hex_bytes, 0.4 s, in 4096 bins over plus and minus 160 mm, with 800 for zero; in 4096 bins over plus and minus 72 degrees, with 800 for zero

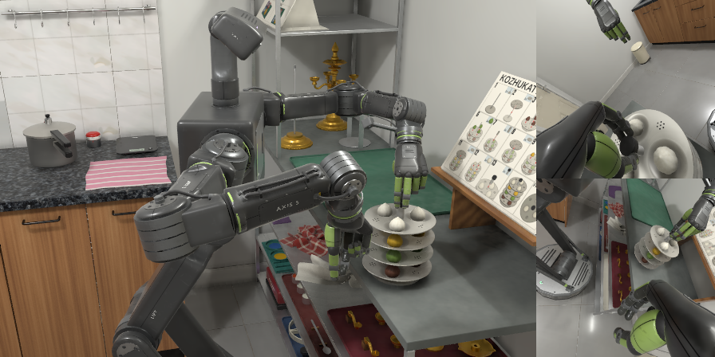R 121 578 975, -9 97 -21, 33 23 91, 18, tips 15 31 124, 23 63 126, 6 63 125, -10 40 66, -21 39 60. L 314 595 1328, -1 100 -3, 14 3 99, 24, tips 15 -25 124, 23 -63 125, 6 -65 125, -10 -40 60, -21 -40 54. Base. Camera 800, 0 37 93, 100 1 0

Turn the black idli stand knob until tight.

7FA801801800800800D1680080080080080080080080080080080080080080080080A80F800805819AECE797FE7E37F87FD81C7F68018107FE8017F17E37F97EF7E2800800800
